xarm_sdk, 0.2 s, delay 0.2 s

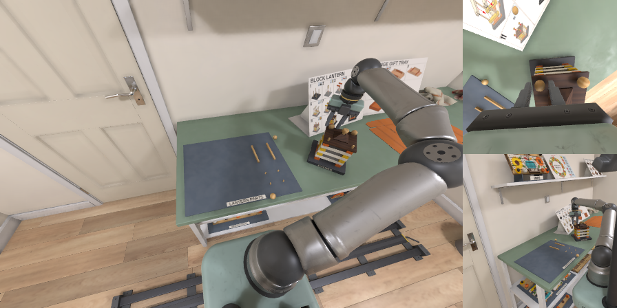R 445 -430 157, 0 -1 -100, -66 -75 0, 34. Base. Camera 9 133 589, 64 -15 -75, -22 -98 0
arm.set_servo_cartesian([445.1, -430.0, 156.9, 179.8, -0.2, -41.1])
arm.set_gripper_position(266)
base.move(0.0, 0.0, 0.0)

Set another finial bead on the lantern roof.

arm.set_servo_cartesian([466.4, -396.0, 192.1, 179.9, -0.2, -49.7])
arm.set_gripper_position(305)
base.move(0.0, 0.1, 0.0)
